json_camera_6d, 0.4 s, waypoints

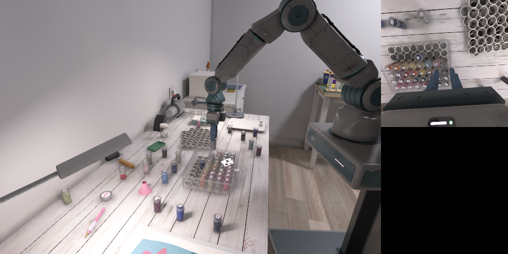R 100 41 976, 0 93 37, 28 -36 89, 26. Base. Camera 1276, 0 -93 -37
{"arm": {"position": [0.100, 0.041, 0.976], "rotation": [-0.961, -0.098, 0.258, 0.276, -0.357, 0.892], "gripper": 0.026}, "base": [0.000, 0.000, 0.000]}

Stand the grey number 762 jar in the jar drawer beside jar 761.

{"arm": {"position": [0.100, 0.056, 0.982], "rotation": [-0.961, -0.098, 0.258, 0.276, -0.357, 0.893], "gripper": 0.022}, "base": [0.000, 0.000, 0.000]}
